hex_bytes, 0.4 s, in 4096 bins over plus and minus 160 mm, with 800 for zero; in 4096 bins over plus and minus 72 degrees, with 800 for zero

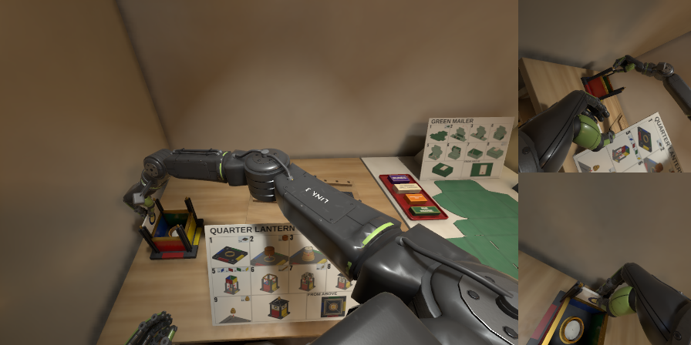R -358 516 380, 0 100 -2, -100 0 5, 0, tips 15 38 125, 24 50 126, 6 53 124, -10 43 56, -22 42 51. L -202 531 95, 62 -8 78, 74 -26 -61, 26, tips 15 -27 124, 21 -67 125, 4 -67 126, -12 -68 122, -27 -70 109. Base. Camera 682, 0 66 75, 100 0 0

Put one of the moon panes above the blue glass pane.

7F680283A800800800FFF7CA72784D81384C819801842827800800800800800800800800800800800800BC0800800800800800800800800800800800800800800800800800800
